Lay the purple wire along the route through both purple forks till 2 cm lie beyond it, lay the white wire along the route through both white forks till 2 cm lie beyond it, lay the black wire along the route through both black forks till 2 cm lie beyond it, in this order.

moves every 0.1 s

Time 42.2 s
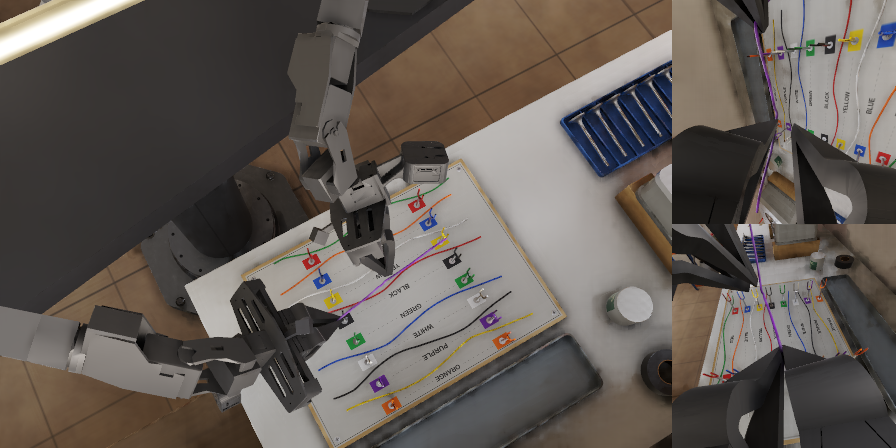C572 R499693281570565530555477420001 L512687294534578447486560579014

L509496486494501498500
L510497485
L510497487
L509492489496499500500
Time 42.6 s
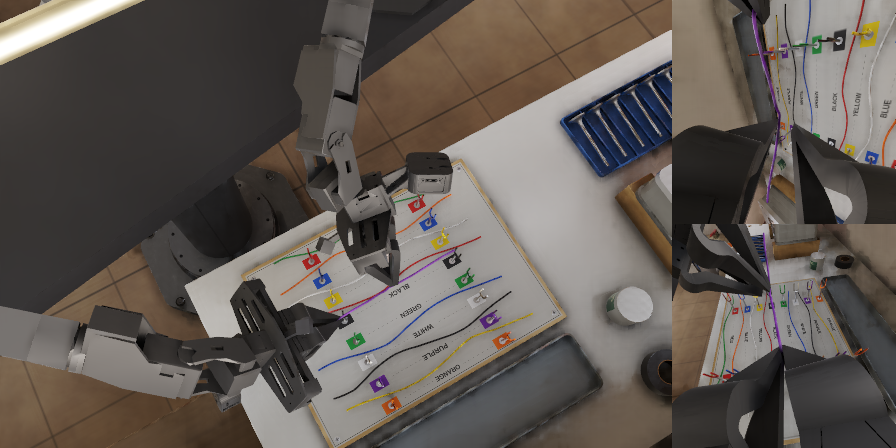C572 R499693281570565530555477420001 L514690292535576445487562578014

L504490492496499500497
hold
L501488494496500500497
L501488494497500500497
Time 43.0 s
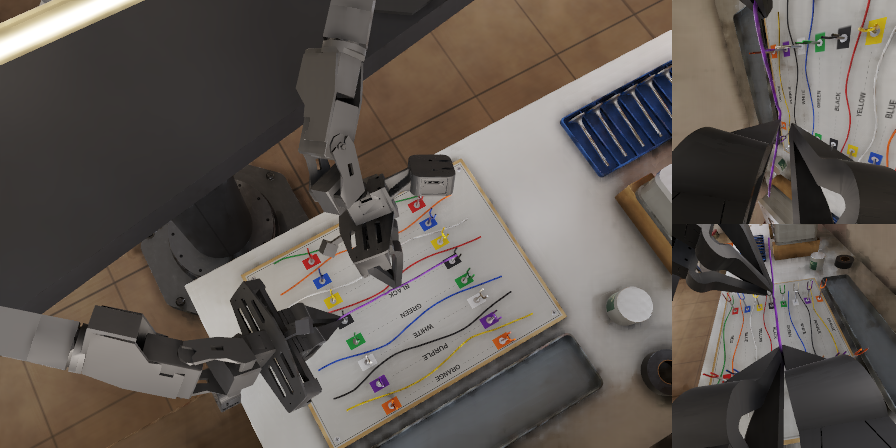C572 R499693281570565530555477420001 L515690291535576445487562577007

hold
L501488495497500501497
hold
hold
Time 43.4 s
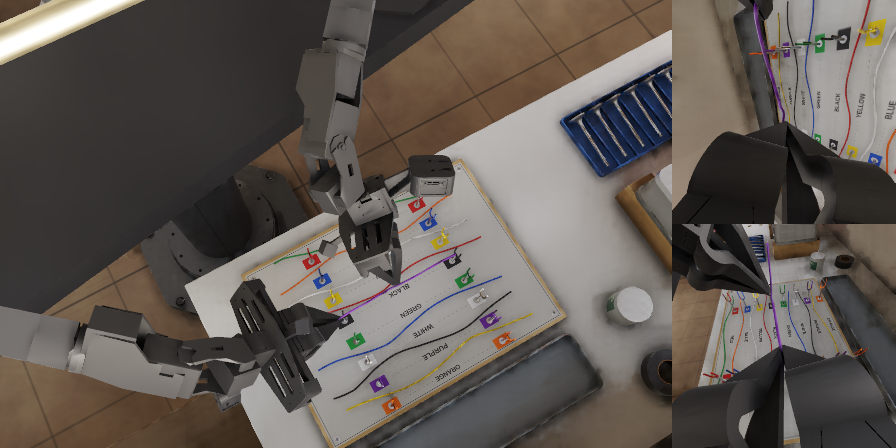C572 R499693281570565530555477420001 L515690291535576445486562577000

hold
hold
L499484501497500500506
L496481507498500500510
L493477511
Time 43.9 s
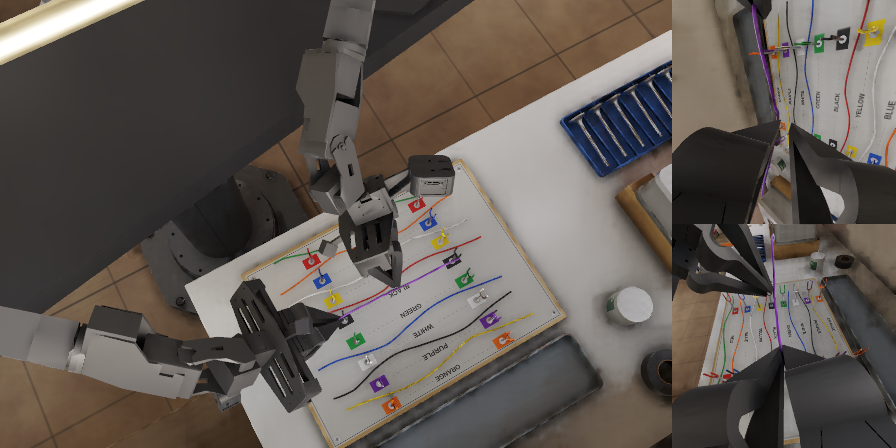C572 R499693281570565530555477420001 L515690292535576446486562578010

L490470511496501501512
L487463507495502501500
L487460503495503501506
L490462502495502500500
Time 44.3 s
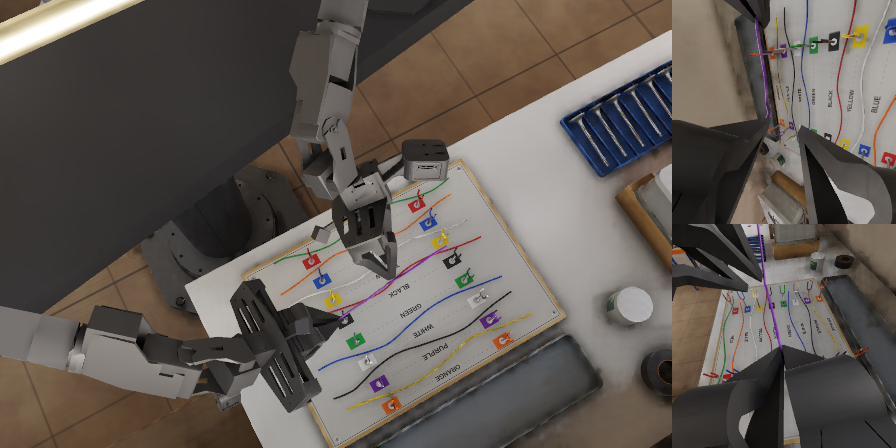C572 R499693281570565530555477420001 L512686295534576446487561578028

L492464500
hold
hold
hold
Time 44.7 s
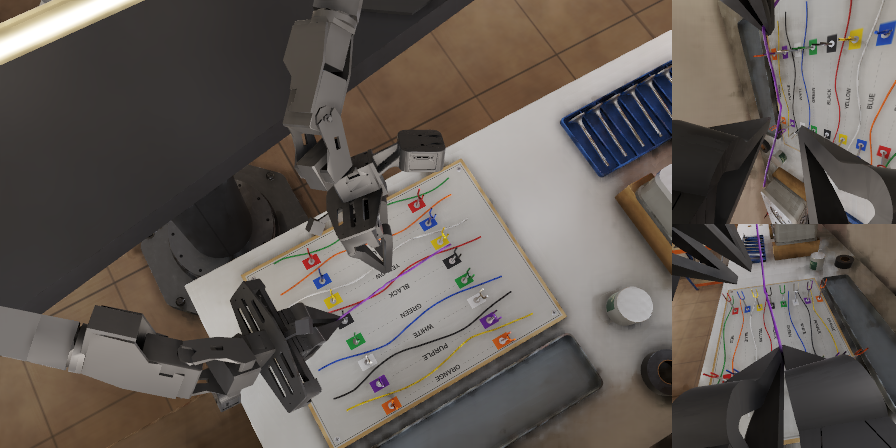C572 R499693281570565530555477420001 L511683296535576446488561578028

L496475496
hold
hold
hold
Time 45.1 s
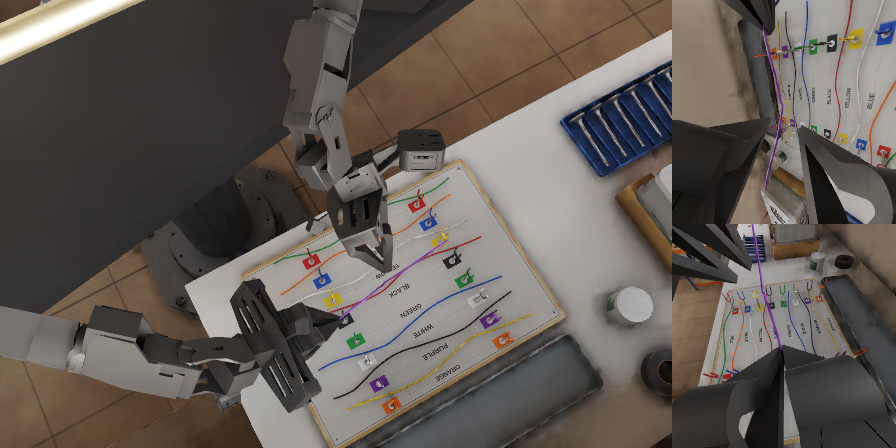C572 R499693281570565530555477420001 L511683296535576446488561578028

hold
hold
hold
hold
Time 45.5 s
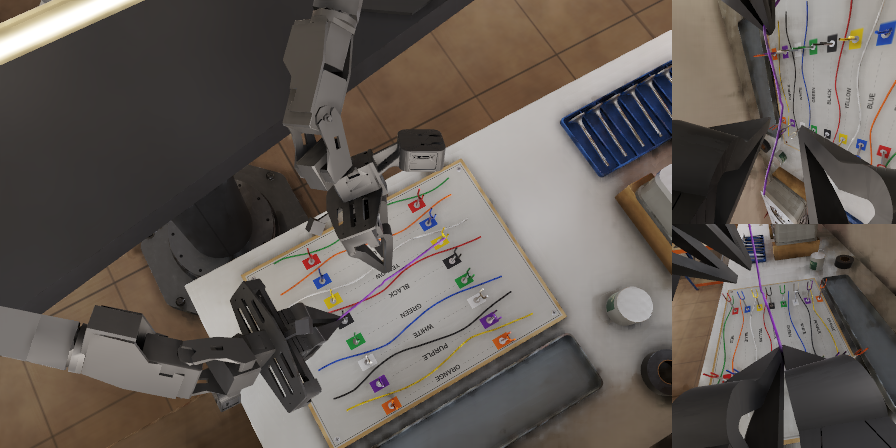C572 R499693281570565530555477420001 L511683296535576446488561578028

hold
hold
hold
hold
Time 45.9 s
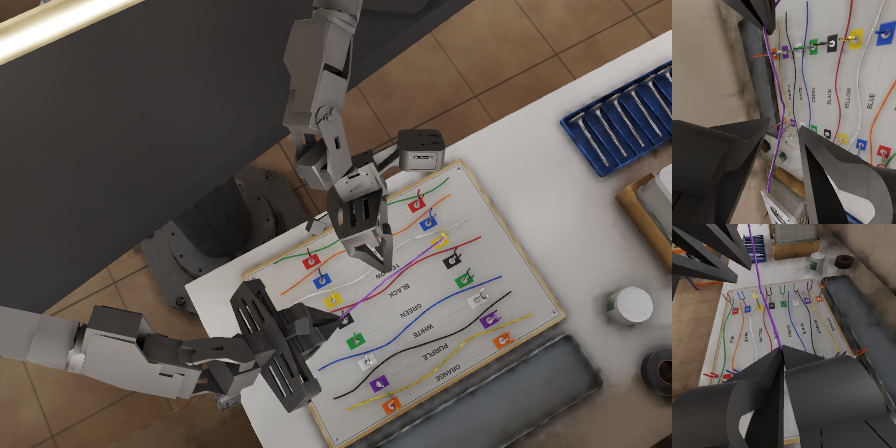C572 R499693281570565530555477420001 L511683296535576445488561578028

hold
hold
hold
hold
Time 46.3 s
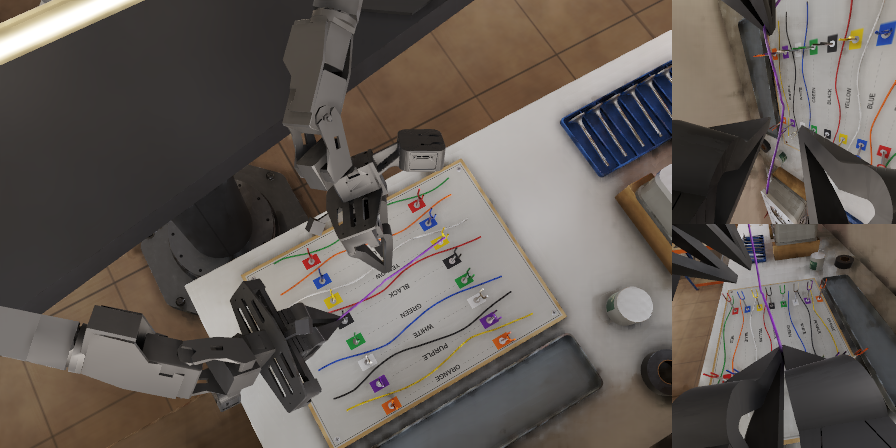C572 R499693281570565530555477420001 L511683296535576445488561578028

hold
L500485492496502501500
L504494487497501500497
L508499482497501500500
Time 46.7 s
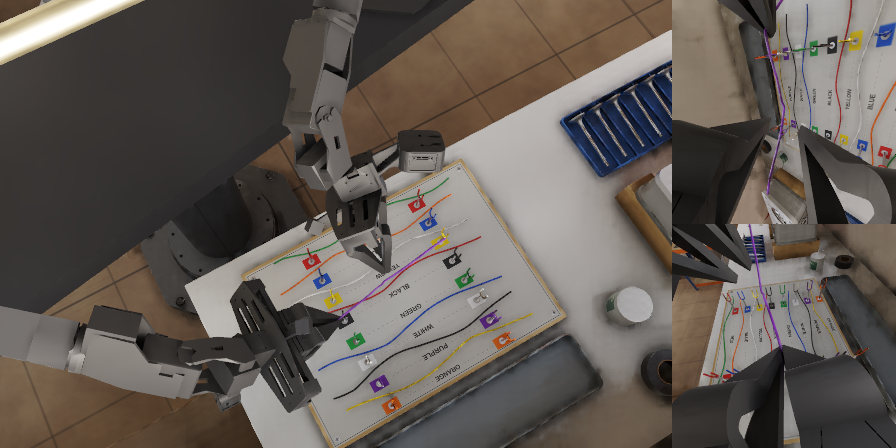C572 R498693281570565530555477420001 L511683295534576445489562578025

L512504480498500499497
L513501481
L511498484496499500497
hold
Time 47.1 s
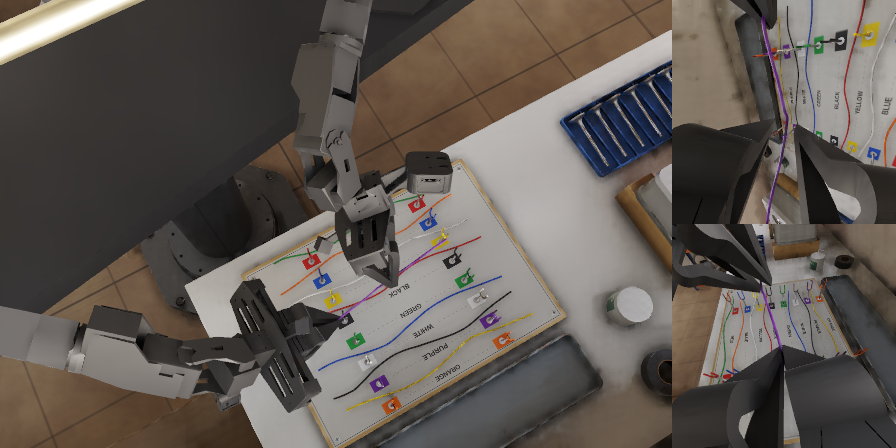C572 R498693281570565530555477420001 L514688291535576446489561578019

L504491491496500500497
hold
L502488494497500500497
hold
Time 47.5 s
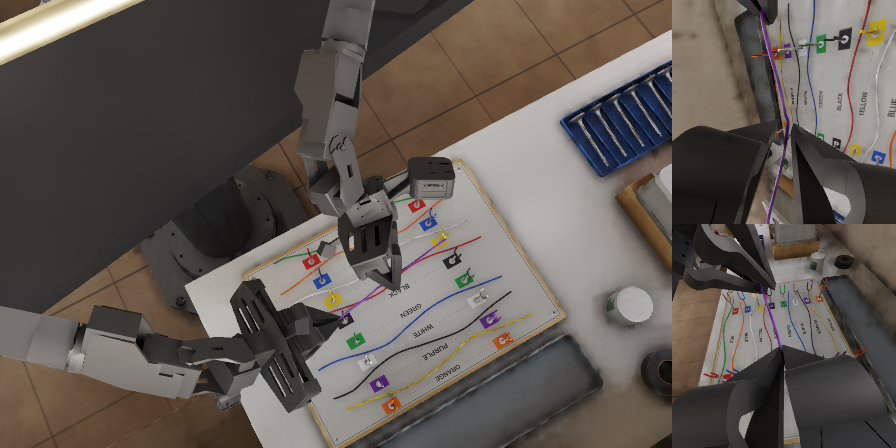C572 R498693281570565530555477420001 L514688290535576445489561578013

L502487494497500500497
hold
L502487495497500500497
hold
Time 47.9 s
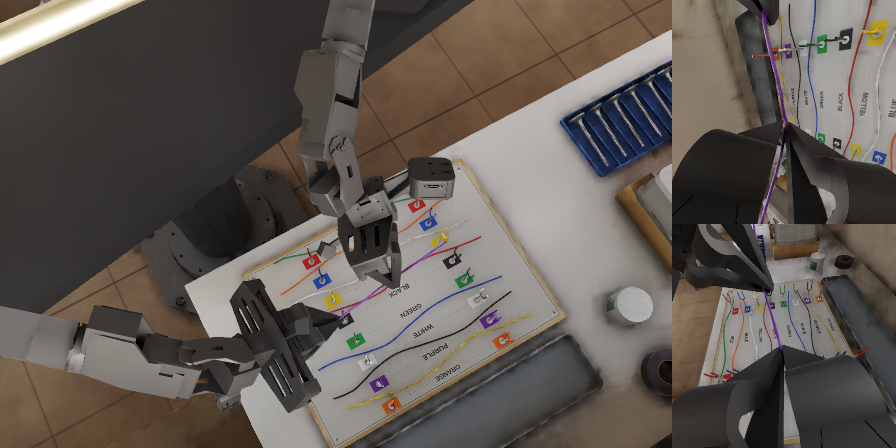C572 R498693281570565530555477420001 L514688290535576445489562578004

L502488495497500500497
hold
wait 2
L501485496498501498500
L499481496500501496500
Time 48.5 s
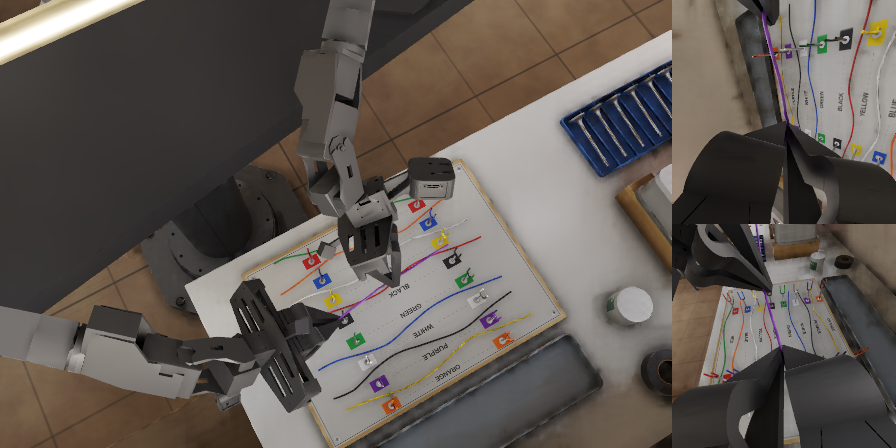C572 R498693281570565530555477420001 L514688290535576445489562578000

L499476495501502494500
L499472494502502493500
L498471492501501492500
L497470491501501492500
